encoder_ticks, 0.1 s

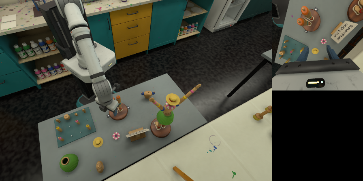R joints 26 26 105 1 49 54, 519 -224 961, 0 1 -100, 99 15 0, 62. Torso joints 487. Base. Camera 843 -414 1662, -35 46 -82, 79 61 1
2347,2345,3245,2056,2609,2666,62,487,0,0,2048

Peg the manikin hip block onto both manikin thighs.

2385,2423,3160,2050,2610,2496,62,487,0,0,2048
